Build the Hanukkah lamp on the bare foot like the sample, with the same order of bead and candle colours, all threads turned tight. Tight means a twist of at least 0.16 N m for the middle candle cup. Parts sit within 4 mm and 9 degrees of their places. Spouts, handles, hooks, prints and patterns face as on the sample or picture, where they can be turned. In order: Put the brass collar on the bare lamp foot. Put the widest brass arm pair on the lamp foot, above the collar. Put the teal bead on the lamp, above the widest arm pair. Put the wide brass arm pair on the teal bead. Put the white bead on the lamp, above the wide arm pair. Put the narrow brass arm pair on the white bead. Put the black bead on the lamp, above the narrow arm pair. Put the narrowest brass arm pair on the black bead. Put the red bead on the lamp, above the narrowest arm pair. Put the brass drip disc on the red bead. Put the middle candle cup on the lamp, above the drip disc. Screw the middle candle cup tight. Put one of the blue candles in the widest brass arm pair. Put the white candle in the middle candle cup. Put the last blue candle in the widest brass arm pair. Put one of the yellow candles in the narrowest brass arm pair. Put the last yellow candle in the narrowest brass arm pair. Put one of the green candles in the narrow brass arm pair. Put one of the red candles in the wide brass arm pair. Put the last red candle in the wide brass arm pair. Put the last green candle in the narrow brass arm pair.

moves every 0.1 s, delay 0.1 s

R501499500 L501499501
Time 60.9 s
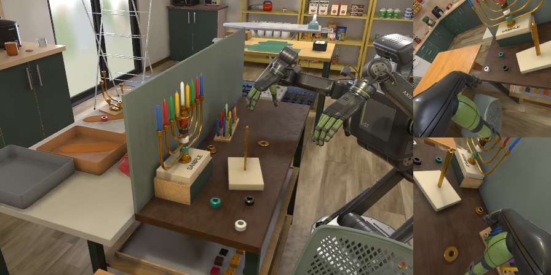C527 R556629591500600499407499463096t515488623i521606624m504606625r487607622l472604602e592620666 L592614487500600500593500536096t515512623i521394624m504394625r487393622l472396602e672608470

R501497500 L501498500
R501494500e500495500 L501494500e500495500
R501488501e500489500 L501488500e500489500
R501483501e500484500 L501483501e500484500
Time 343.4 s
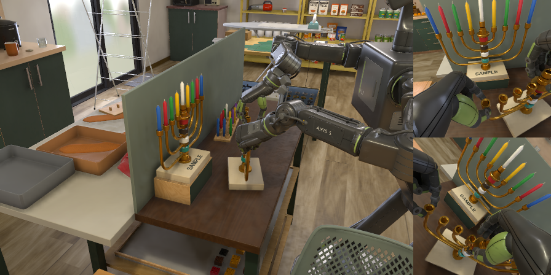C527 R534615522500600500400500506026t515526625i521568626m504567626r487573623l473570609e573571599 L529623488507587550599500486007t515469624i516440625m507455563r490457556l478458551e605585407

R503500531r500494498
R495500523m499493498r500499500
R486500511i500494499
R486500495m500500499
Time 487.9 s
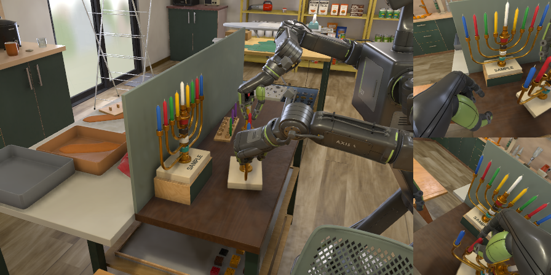C527 R529603500497598479400498507001t515534624i516556625m507545562r490543556l478542551e574557584 L527613456512586549597500476020t515477624i515429626m507457574r490460566l478461560e615582402

R502505501
R502504501
hold
hold
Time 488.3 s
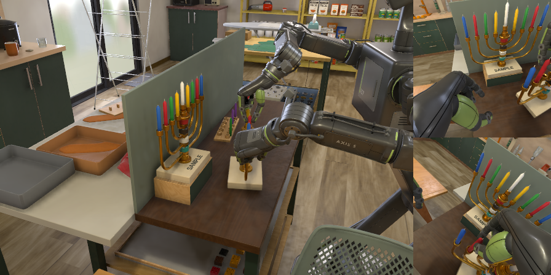C527 R529604500497598479400498507001t516534624i516556625m507545562r490543556l478542551e574557584 L527613456512586549597500476020t515477624i515429626m507457574r490460566l478461560e615582402

R501504501t501512497i502489496
R501507501t501513496i502487495
R501509501
R501509501
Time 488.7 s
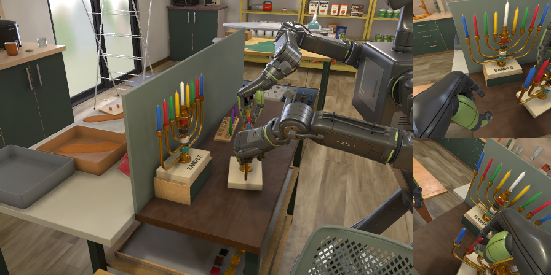C527 R529606500496598479400498507001t516535624i516556625m507545562r490543556l478542551e574558584 L527613456512586549597500476020t515477624i515429626m507457574r490460566l478461560e615582402

R502507501
hold
R501503501
R501501501
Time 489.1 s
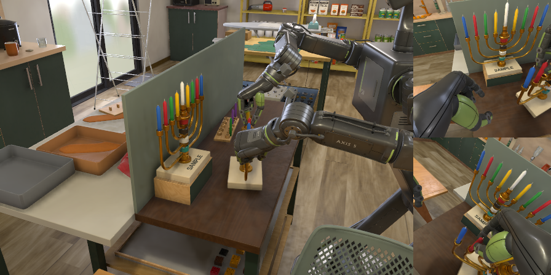C527 R529606500496598478400498507000t516535624i516556625m507545562r490543556l478542551e574559584 L527613456512586549597500476020t515477624i515429626m507457574r490460566l478461560e615582402

hold
hold
hold
R501499501500500500500
hold
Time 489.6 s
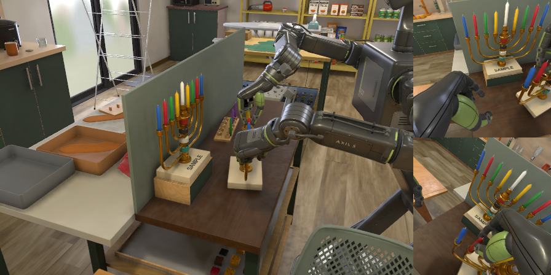C527 R529606500497598479400498506001t516535624i516556625m507545562r490543556l478542551e574558584 L527613456512586549597500476020t515477624i515429626m507457574r490460566l478461560e615582402

hold
hold
R501499501
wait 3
Ri502488495
Rt501506498i501494498
Rt500499500i500501500
Rt500498500i500502500
Rt500496500i499504500
Rt500492500i499510500m500499503r500499502l500499502
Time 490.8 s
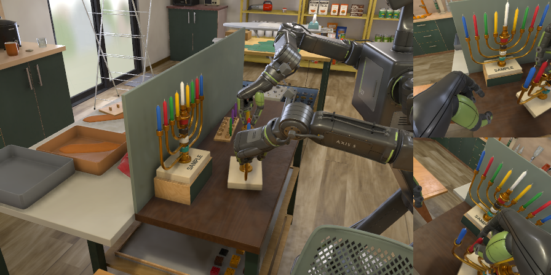C527 R529606500497598479400498507003t515533624i516557626m507545562r490543556l478542551e574558584 L527613456512586549597500476020t515477624i515429626m507457574r490460566l478461560e615582402

Rm500499504r500499504
Rt500497500i500505500m500499508r500497505l501498505
Ri500501500m500500505r500499506l501499503
Rt500501500m500500504l501498503
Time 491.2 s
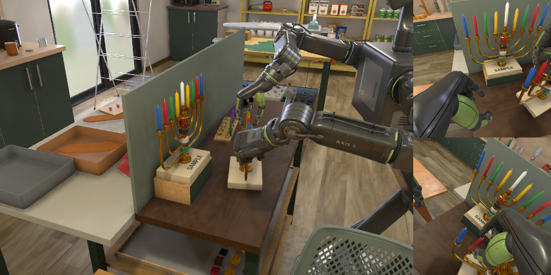C527 R529606500497598479400498507014t515526624i515567626m507544567r490541560l478541554e574558584 L527613456512586549597500476020t515477624i515429626m507457574r490460566l478461560e615582402

Rr500501503l501499503
R502492502m500500502r500500502
R502482502m499500502r500500502l500500502
R501470504501500500500m499500502
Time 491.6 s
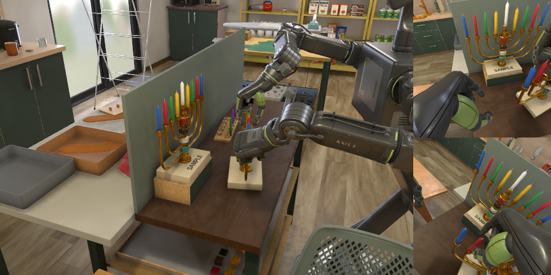C527 R529605500497598479400498507013t515527624i515567626m507544571r490541565l479539558e574558584 L527613456512586549597500476020t515477624i515429626m507457574r490460566l478461560e615582402

R499459507m500500502l500500501
R495463520501500500500
R489478537502500500500
R484497549502500499500
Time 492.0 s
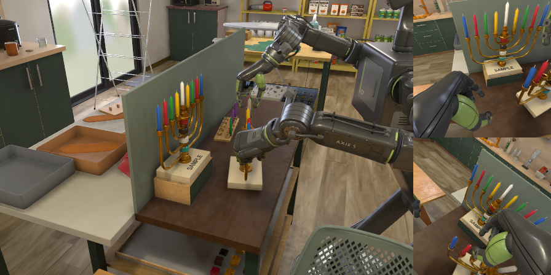C527 R527590505497598481400498506013t515527624i515567626m506544574r490541566l479539559e576551590 L527613456512586549597500476020t515477624i515429626m507457574r490460566l478461560e615582402

R483512552502500499500
R484521550503500499500
R486523548503500500500
R488524548503500500500
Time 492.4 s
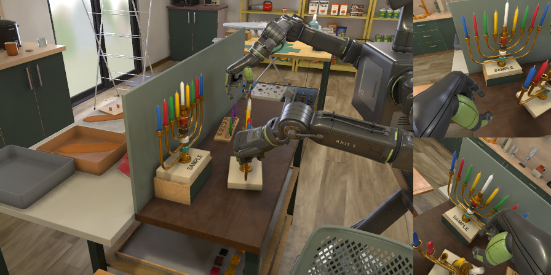C527 R521594525498599484400499507013t515527624i515567626m507544574r490541566l479539559e577554602 L527613456512586549597500476020t515477624i515429626m507457574r490460566l478461560e615582402

R490524548503500500500
R492525550503500500500
R494525550503500499500
R497526550
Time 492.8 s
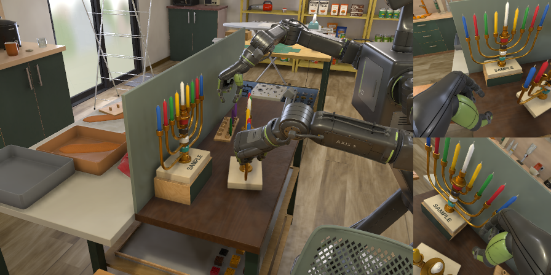C527 R516605545498599488400499506013t515527624i515567626m507544574r490541566l479539559e580560617 L527613456512586549597500476020t515477624i515429626m507457574r490460566l478461560e615582402

R500526549502500500500
R504526549503500500500
R506526549503500500500
R508527549503500499500
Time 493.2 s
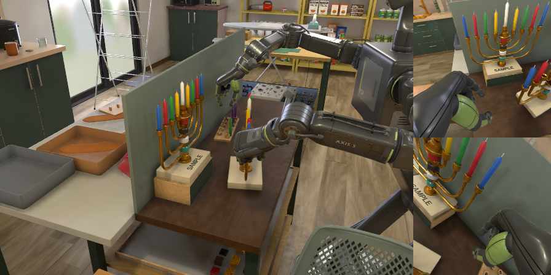C527 R515619570499600492400499506013t515527624i515567626m507544574r490541566l479539559e590568635 L527613456512586549597500476020t515477624i515429626m507457574r490460566l478461560e615582402

R510527548503500499500
R511527548503500500500
R512528548502500500500
R511528546502500500500
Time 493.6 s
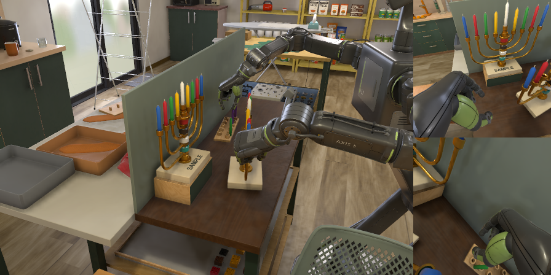C527 R519630588499600496400499506013t515527624i515567626m507544574r490541566l479539559e597573644 L527613456512586549597500476020t515477624i515429626m507457574r490460566l478461560e616582402

R511530544503500499500
R508530534
R505527518
R503518506e500505500
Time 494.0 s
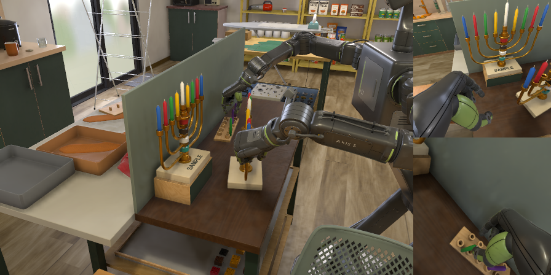C527 R523644607500600500400500506013t515527624i515567626m507544574r490541566l479539559e607580652 L527613456512586549597500476020t515477624i515429626m507457574r490460566l478461560e615582402

R501507502e497500498
hold
hold
hold
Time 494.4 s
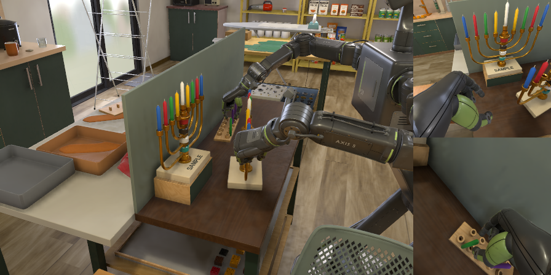C527 R523648608500600500400500506013t515527624i515567626m507544574r490541566l479539559e607579651 L527613456512586549597500476020t515477624i515429626m507457574r490460566l478461560e615582402

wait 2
R501499500
hold
R501499500
R501499500
hold
R501500500t500504500i500495500
R501505501
R500510501i500494500
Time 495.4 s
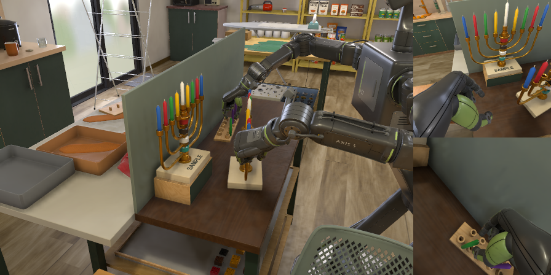C527 R523648607500600500400500506012t515528624i515566626m507544574r490541566l479539559e607579651 L527613456512586549597500476020t515477624i515429626m507457574r490460566l478461560e615582402

R500512501t500503500i501494500
R501510500t500503500i501494500
Rt500503500i501494500
R501501501t499503501i500494500
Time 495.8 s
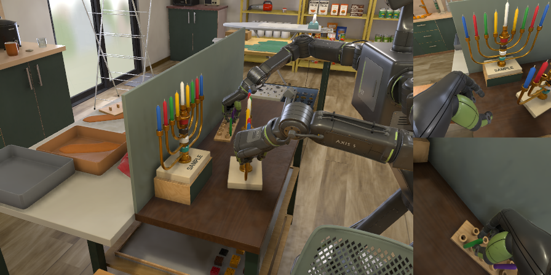C527 R523652608500600500400500506003t516532624i516558626m506544574r490541566l479539559e606582651 L527613456512586549597500476020t515477624i515429626m507457574r490460566l478461560e615582402

Rt500501500i500497499
Rt500506498i501493497m500500499r500500499l500500499
Rt501511496i502490495m500500497r500500497l501500497
R501499500t502513495
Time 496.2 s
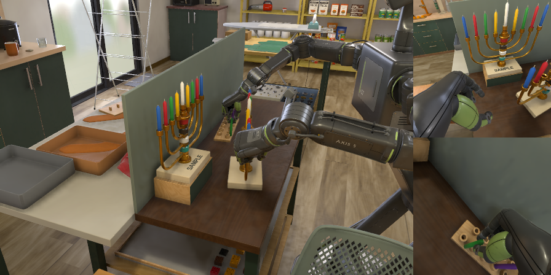C527 R523653608500600500400500506002t515531625i516553626m506544574r490541566l479539559e606582651 L527613456512586549597500476020t515477624i515429626m507457574r490460566l478461560e615582402

Rt502516496i502489496m500500497r500500497l501501497
Rt502514497m500500497r500500497
R501496500t501512497i502486495m500500497l500500498
R501488500i502485495m500500497r500500497l500500498
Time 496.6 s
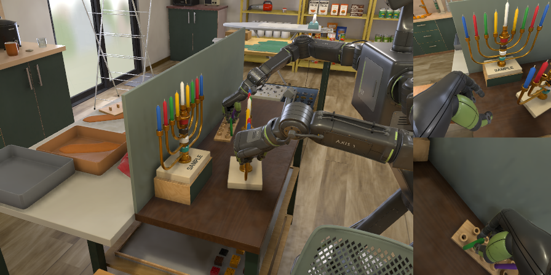C527 R523653608500600500400500506000t515535624i516556627m507544570r490541562l479540555e606582651 L527613456512586549597500476020t515477624i515429626m507457574r490460566l478461560e615582402

R501479498
R499471490m500500497r499500497l500501498
R498467479
R496465467m500500497r500501498l500501498
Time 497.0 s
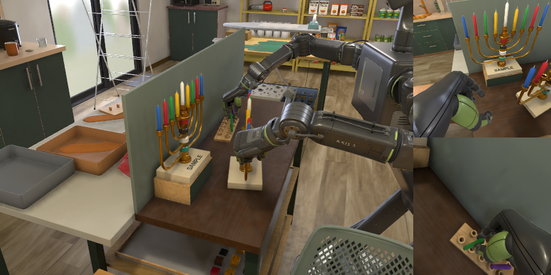C527 R522643605500600500400500506000t515534624i516555626m507544566r490540558l479540553e605578650 L527613456512586549597500476020t515477624i515429626m507457574r490460566l478461560e615582402

R495466460
R495468457501500500500
R496469457m500501499r499501499l500501500e475481475
R496469456e475481472
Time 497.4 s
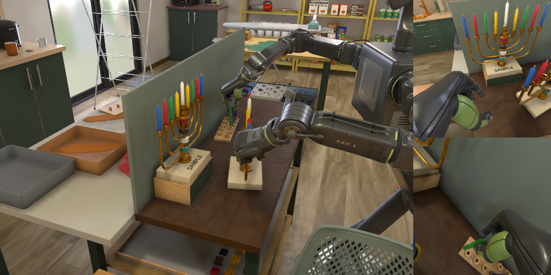C527 R520629587500600500400500506000t515534624i516555626m507544563r490541557l479541551e595571641 L527613456512586549597500476020t515477624i515429626m507457574r490460566l478461560e615582402

R496468457
R497469457
R498468458
R500468457
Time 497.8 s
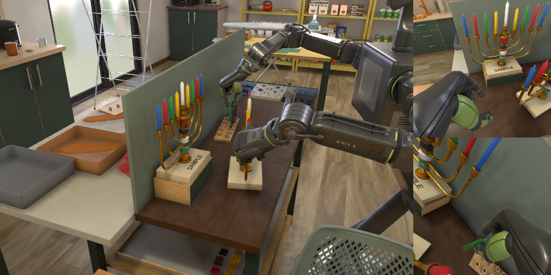C527 R518618570500600500400500506001t515534624i516555626m507545563r490542556l478542551e588566632 L527613456512586549597500476020t515477624i515429626m507457574r490460566l478461560e615582402

R502466458500500500500
R504467459
R506466459
R508465459
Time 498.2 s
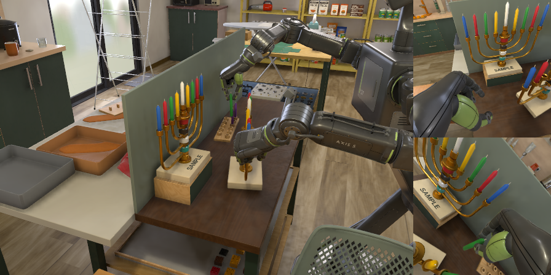C527 R518604552501600501400501506001t515534624i516555626m507545563r490542556l478542551e581558618 L527613456512586549597500476020t515477624i515429626m507457574r490460566l478461560e615582402

R509465460
R511465461
R513466461
R514467460500500500500t503512496r500501499
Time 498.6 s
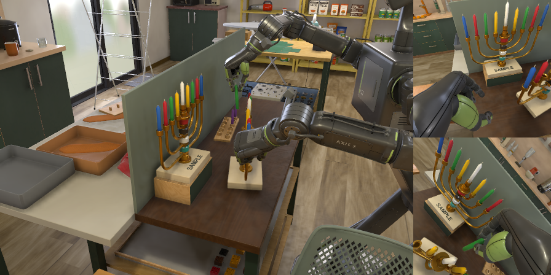C527 R522588532501600501400501506001t515534624i516555626m507545563r490542556l478542551e579548598 L527613456512586549597500476020t515477624i515429626m507457574r490460566l478461560e615582402

R514474459
R514493459
R513514464500500500500
R508534478
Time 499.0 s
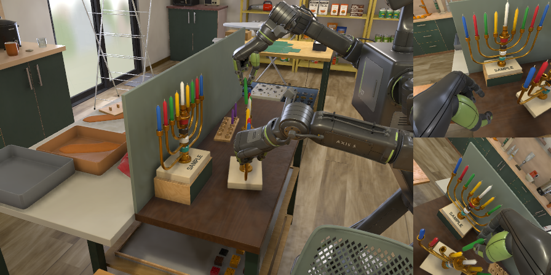C527 R528581513501600501400501506001t516534624i516555626m507545563r490543556l478542551e579545582 L527613456512586549597500476020t515477624i515429626m507457574r490460566l478461560e615582402

R504543491
R502538499
R502526502
R502513502
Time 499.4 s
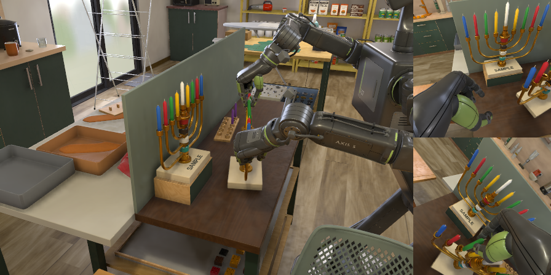C527 R529596509501600501400501506001t516534624i516555626m507545563r490543556l478542551e576550581 L527613456512586549597500476020t515477624i515429626m507457574r490460566l478461560e615582402

hold
hold
hold
hold
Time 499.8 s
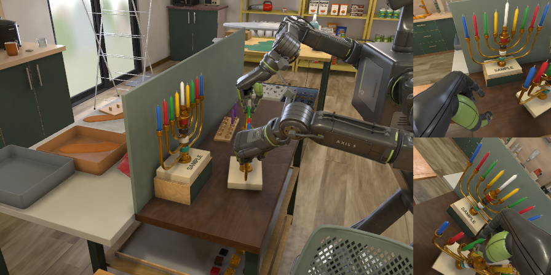C527 R529600509501600501400501506001t516534624i516555626m507545563r490543556l478542551e576552582 L527613456512586549597500476020t515477624i515429626m507457574r490460566l478461560e615582402

hold
hold
R501498502
Rt501512497
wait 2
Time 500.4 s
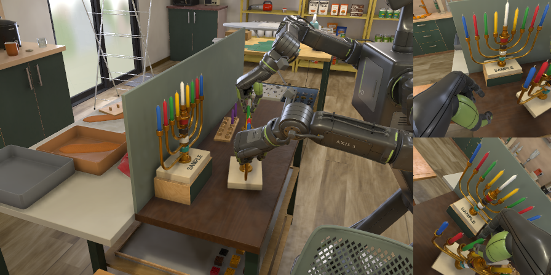C527 R529600509501600501400501506001t516533625i516554626m507545563r490543556l478542551e576552582 L527613456512586549597500476020t515477624i515429626m507457574r490460566l478461560e615582402

R502500502
R502502502500500503500
R502505502500500506500e498505501
R502506501500500506500e496511500
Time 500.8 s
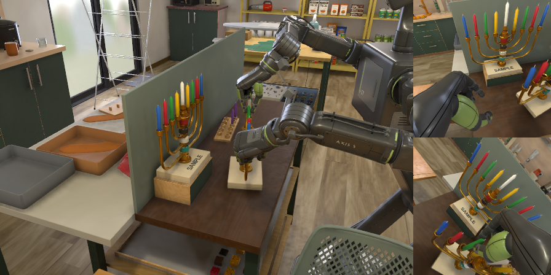C527 R529600509498600501400498506001t516533625i516554626m507545563r490543556l478542551e576553583 L527613456512586549597500476020t515477624i515429626m507457574r490460566l478461560e615582402

R501506501500500504500e496511499
R501505501e498507498
R501504502
R502505501
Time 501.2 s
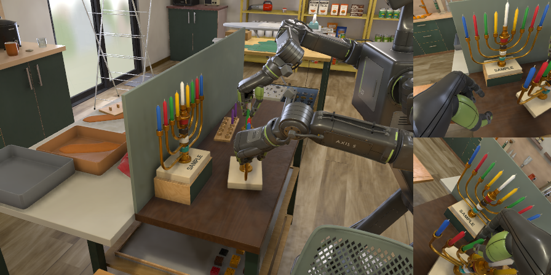C527 R529603509494600501400494506001t516533625i516554626m507545563r490543556l478542551e575556583 L527614456512586549597500476020t515477624i515429626m507457574r490460566l478461560e615582402

R502504501
R501504501
hold
hold
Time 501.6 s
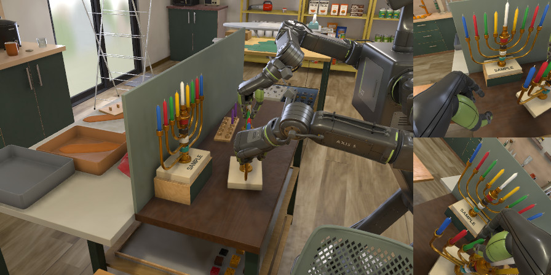C527 R529605509494600501400494506001t516534625i516554626m507545563r490543556l478542551e574556583 L527613456512586549597500476020t515477624i515429626m507457574r490460566l478461560e615582402

hold
R502502501t501516495i503484494
R502505501t501517494
R502507501
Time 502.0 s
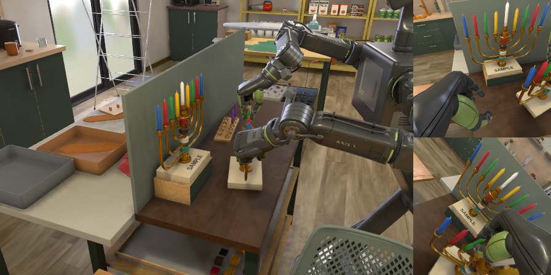C527 R529606509494600501400494506001t515534625i516554626m507545563r490543556l478542551e574557583 L527613456512586549597500476020t515477624i515429626m507457574r490460566l478461560e615582402

R502507501t502516495i502483493
hold
hold
R501502501
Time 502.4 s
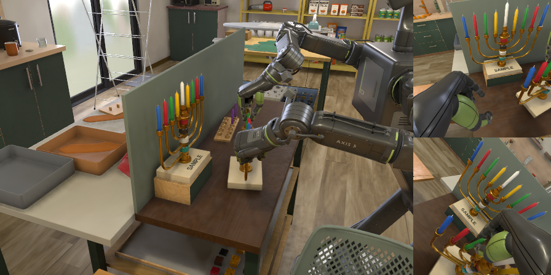C527 R529607509493600501400493506000t514535624i516555626m507545563r490543556l478542551e574557583 L527613456512586549597500476020t515477624i515429626m507457574r490460566l478461560e615582402

R501501501
R501500501
hold
hold
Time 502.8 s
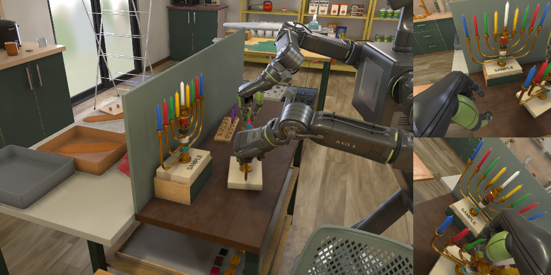C527 R529607509494600501400494506000t514534624i516554626m507545563r490543556l478542551e574557583 L527613456512586549597500476020t515477624i515429626m507457574r490460566l478461560e615582402

R503501501
R504501501
hold
hold
hold
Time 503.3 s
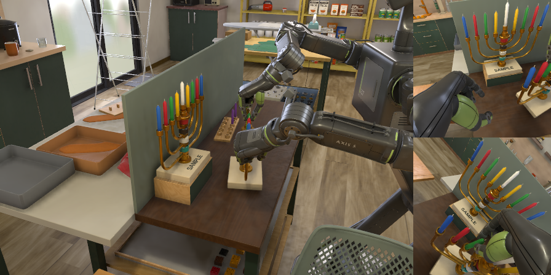C527 R530607509494600501400494506001t514534625i516554626m507545563r490543556l478542551e574557583 L527613456512586549597500476020t515477624i515429626m507457574r490460566l478461560e615582402

R501499501
Rt504516495
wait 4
R501499501
hold
Rt502512497i502488496
Rt501503499i501497499
Rt500499500i500501500
Rt500497500i499503500
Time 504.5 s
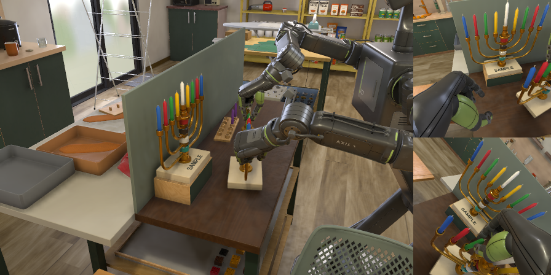C527 R530606509494600501400494506002t515533625i516555626m507545563r490543556l478542551e574557583 L527613456512586549597500476020t515477624i515429626m507457574r490460566l478461560e615582402

Rt500495500i499506500m500500501r500500501
Rt501490499i499513498m500500502r500499502l500500503
Rt500495500i499509499m500499507r500498506l501498505
Rt500499500m500499504r500499504l500499503
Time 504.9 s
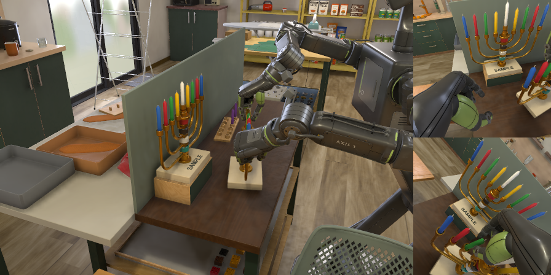C527 R530607509494600501400494506011t515528625i515562626m507545564r490542557l478542552e574557583 L527613456512586549597500476020t515477624i515429626m507457574r490460566l478461560e615582402

Rt500503500i500500501m500499507l501498504
Ri500499500m500500505r500498503l501499504
R502496501m499500505r500498504l501499503
R502487502l500500502
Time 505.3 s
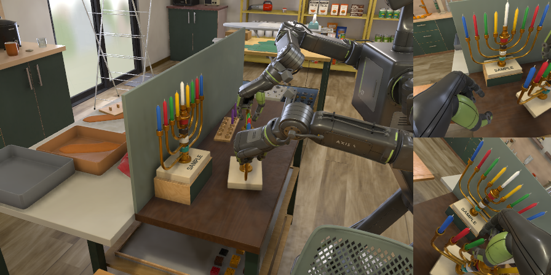C527 R530607509494600501400494506013t515527624i515567626m507543572r490541562l479539558e574557583 L527613456512586549597500476020t515477624i515429626m507457574r490460566l478461560e615582402

R504478503r500500502
R510470508r500501501
R519466514r500501501
R529468522
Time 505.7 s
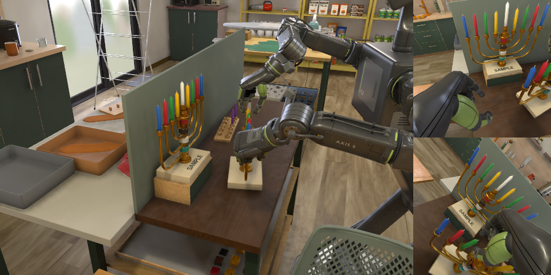C527 R532597511494600501400493506012t515528624i515566625m506543574r490540565l478539559e576550586 L527613456512586549597500476020t515477624i515429626m507457574r490460566l478461560e615582402

R534473525
R528478521
R519483515
R510490507
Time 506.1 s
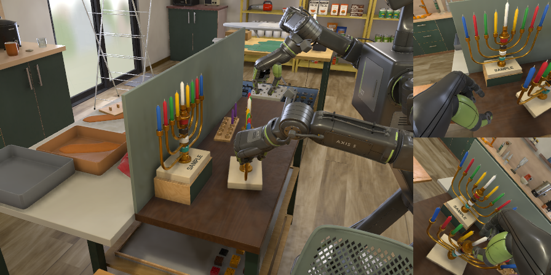C527 R544587519493600501400493506012t515528624i515566625m506543574r490540566l478539559e579545594 L527613456512586549597500476020t515477624i515429626m507457574r490460566l478461560e615582402

hold
hold
hold
hold
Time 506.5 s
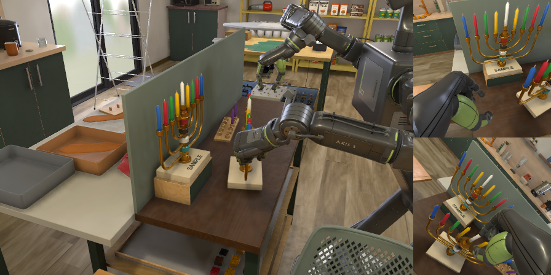C527 R546584520494600501400493506012t515528624i515566625m506543574r490540566l478539559e580544596 L527613456512586549597500476020t515477624i515429626m507457574r490460566l478461560e615582402

hold
hold
hold
hold
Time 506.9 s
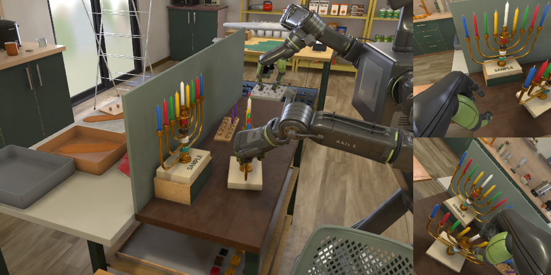C527 R546585521494600501400494506012t515528624i515566625m506543574r490540566l478539559e580544596 L527613456512586549597500476020t515477624i515429626m507457574r490460566l478461560e615582402

hold
hold
hold
hold
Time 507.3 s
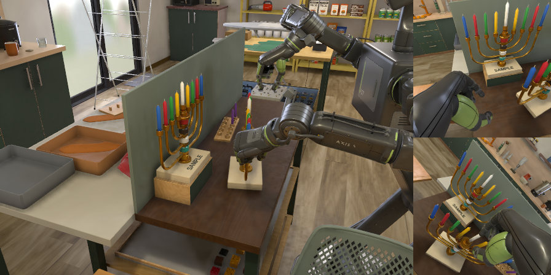C527 R546585520494600501400494506012t515528624i515566625m506543574r490540566l478539559e580544596 L527613456512586549597500476020t515477624i515429626m507457574r490460566l478461560e615582402

hold
hold
hold
hold
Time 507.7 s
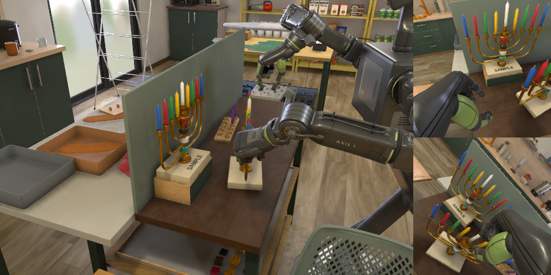C527 R546585520494600501400494506012t515528624i515566625m506543574r490540566l478539559e580544596 L527613456512586549597500476020t515477624i515429626m507457574r490460566l478461560e615582402

done
